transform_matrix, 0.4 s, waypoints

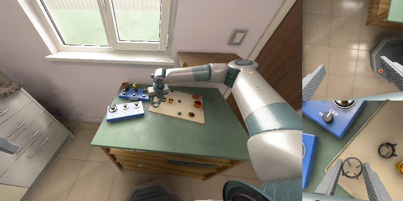R 653 -135 823, 22 3 -98, 11 -99 0, 48. L 331 466 1025, 0 0 -100, 0 -100 0, 128. Base. Head -10 43. Camera 136 -12 1354, 71 -12 -69, -17 -99 0
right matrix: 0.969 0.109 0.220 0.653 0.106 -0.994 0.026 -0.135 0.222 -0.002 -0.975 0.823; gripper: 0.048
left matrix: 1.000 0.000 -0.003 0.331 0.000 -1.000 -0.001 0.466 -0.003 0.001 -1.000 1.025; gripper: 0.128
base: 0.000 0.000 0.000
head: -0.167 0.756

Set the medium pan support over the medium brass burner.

right matrix: 0.966 0.104 0.235 0.656 0.101 -0.995 0.025 -0.066 0.236 0.000 -0.972 0.876; gripper: 0.038
left matrix: 1.000 0.001 -0.002 0.331 0.001 -1.000 0.000 0.466 -0.002 0.000 -1.000 1.025
